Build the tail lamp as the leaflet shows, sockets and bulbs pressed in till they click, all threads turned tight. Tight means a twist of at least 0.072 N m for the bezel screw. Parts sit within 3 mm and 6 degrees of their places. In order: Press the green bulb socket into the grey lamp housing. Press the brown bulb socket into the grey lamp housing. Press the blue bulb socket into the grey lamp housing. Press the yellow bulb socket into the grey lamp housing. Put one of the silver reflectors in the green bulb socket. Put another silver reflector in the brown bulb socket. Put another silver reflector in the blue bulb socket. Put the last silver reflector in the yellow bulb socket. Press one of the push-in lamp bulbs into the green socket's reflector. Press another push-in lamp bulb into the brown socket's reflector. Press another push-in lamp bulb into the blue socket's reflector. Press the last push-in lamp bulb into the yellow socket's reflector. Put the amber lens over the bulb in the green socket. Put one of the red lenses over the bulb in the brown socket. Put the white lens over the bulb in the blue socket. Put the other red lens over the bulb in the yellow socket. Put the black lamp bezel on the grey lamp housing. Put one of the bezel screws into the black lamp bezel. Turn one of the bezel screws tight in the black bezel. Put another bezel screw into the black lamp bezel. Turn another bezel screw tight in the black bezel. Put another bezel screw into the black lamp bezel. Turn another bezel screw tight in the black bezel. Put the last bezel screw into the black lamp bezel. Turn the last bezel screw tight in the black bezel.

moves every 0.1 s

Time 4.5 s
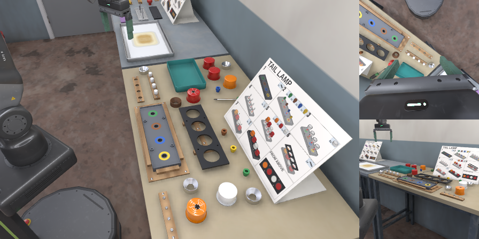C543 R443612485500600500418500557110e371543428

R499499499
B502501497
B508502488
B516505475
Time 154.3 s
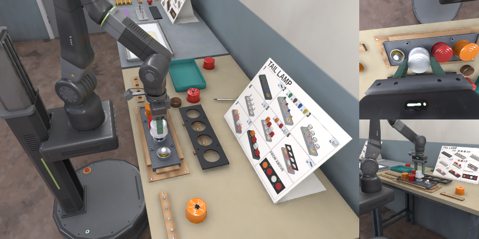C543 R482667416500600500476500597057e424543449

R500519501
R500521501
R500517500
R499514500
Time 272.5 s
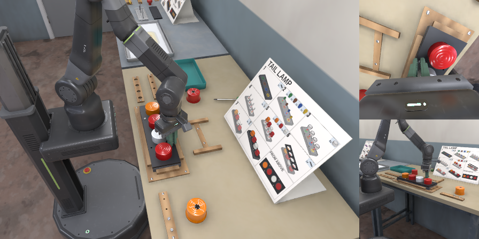C543 R494681409500600500418500443007e445550441

R499500501500556500500
R499500501500556500500
R499500500500556500500
R500500500500556500500
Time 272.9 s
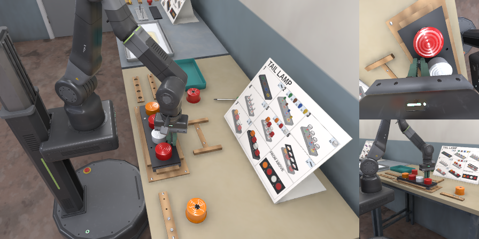C543 R494681409500600500403500522007e445550441

R500500500500556500500
R500500500500557500500
R500500500500557500500
R500500500500556500500
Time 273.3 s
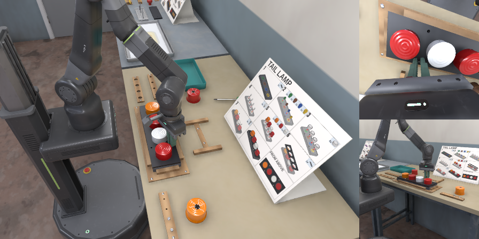C543 R494681409500600500452500588007e445550441

R500500500500556500500
R500500500500556500500
R500500500500556500500
R500500500500556500500
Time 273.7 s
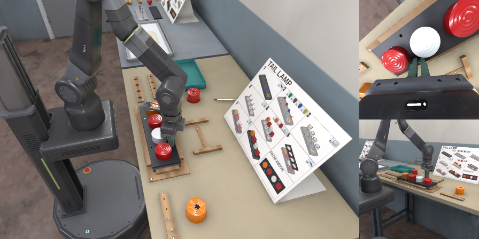C543 R494681409500600500533500595007e445550441

R500500500500556500500
R500500500500556500500
R500500500500556500500
R500500499500556500500
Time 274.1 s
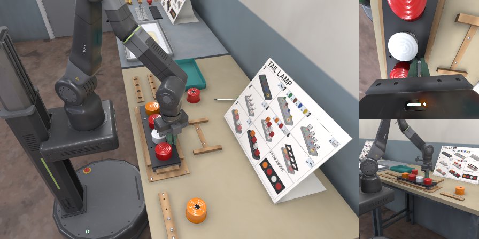C543 R494681409500600500592500539007e445550441

R500500499500556500500
R500500499500557500500
R499500500500557500500
R499500500500556500500
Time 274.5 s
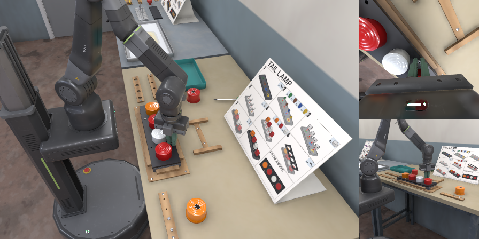C543 R494681409500600500591500457007e445550441

R499500500500556500500
R499500500500556500500
R499500500500556500500
R499500500500556500500
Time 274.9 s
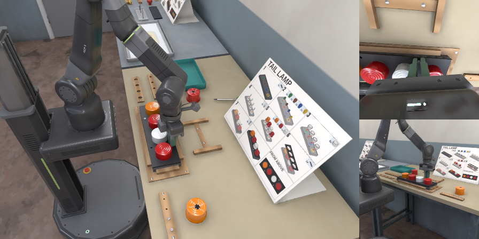C543 R494681409500600500529500404007e445550441

R499500500500544500500
R499500500500521500500
hold
hold
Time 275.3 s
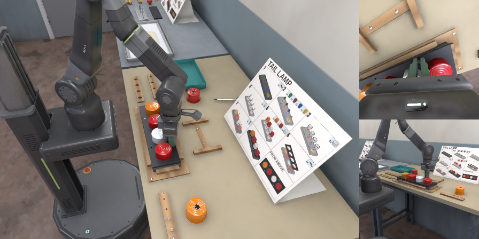C543 R494681409500600500490500400007e445550441

R499500500500500500510
R499500500500500500507
hold
hold
R499500500500496500500
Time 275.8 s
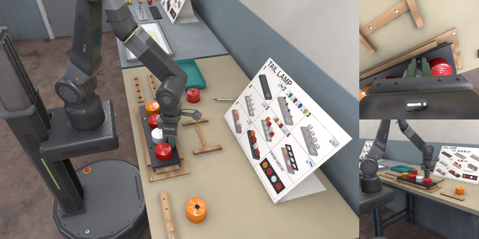C543 R494681409500600500490500400014e445550441

R499499500500477500500
R500499500500456500500
R500499501500446500500
R499499501500444500500
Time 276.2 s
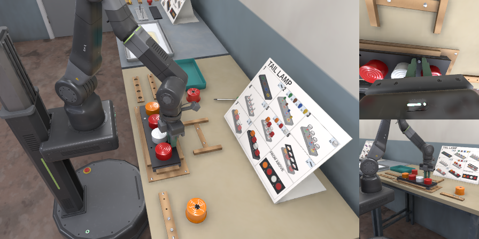C543 R494681409500600500552500415014e445550441

R499499501500444500500
R499499500500444500500
R499499500500444500500
R499499501500444500500
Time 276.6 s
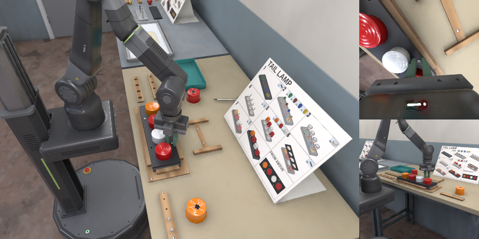C543 R494681409500600500598500482014e445550441

R499500501500444500500
R500500501500444500500
R500500500500444500500
R499499500500444500500
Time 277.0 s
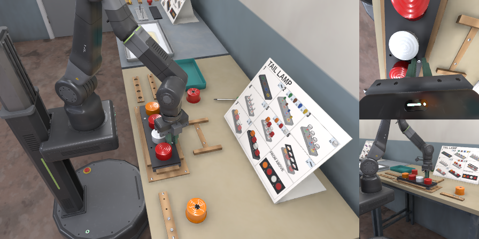C543 R494681409500600500579500561014e445550441

R499499501500444500500
R499499501500444500500
R499500501500444500500
R499500500500444500500
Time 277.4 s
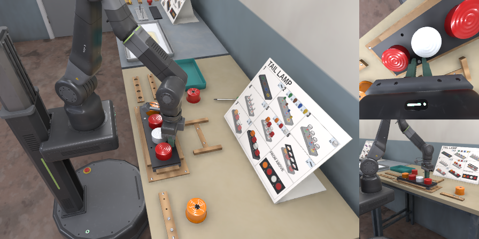C543 R494681409500600500508500600014e445550441

R499499500500444500500
R500499501500444500500
R500499501500444500500
R499500501500444500500
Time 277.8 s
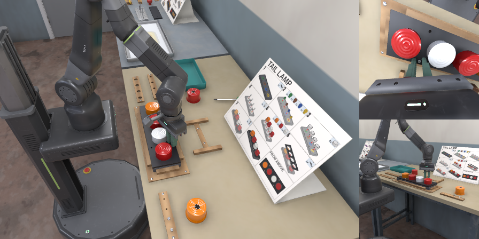C543 R494681409500600500431500573014e445550441

R499500500500444500500
R499500500500444500500
R499499500500444500500
R499499501500444500500
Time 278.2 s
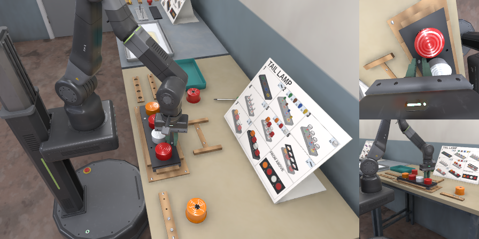C543 R494681409500600500400500498014e445550441

R499500501500444499500
R499500501500444499500
R499500500500444500500
R500500500499448500500
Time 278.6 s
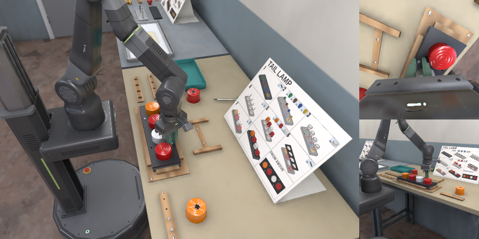C543 R494681409500600500434500425014e445550441

R500500501500467500500
R499500501500488500500
hold
hold
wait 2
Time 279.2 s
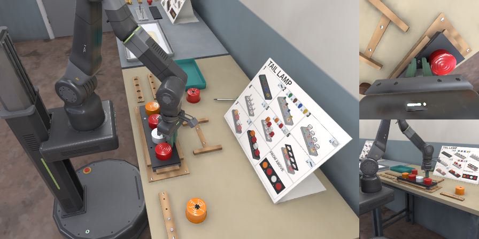C543 R494681409500600500450500413014e445550441

R499500501500500500485
hold
hold
hold
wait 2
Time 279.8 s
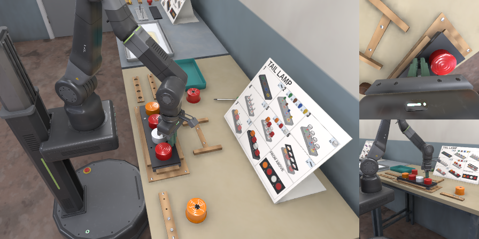C543 R494681409500600500450500413007e445550441

R499500500500511500500
R499500500500532500500
R499500500500547500500
R499500501500551500500
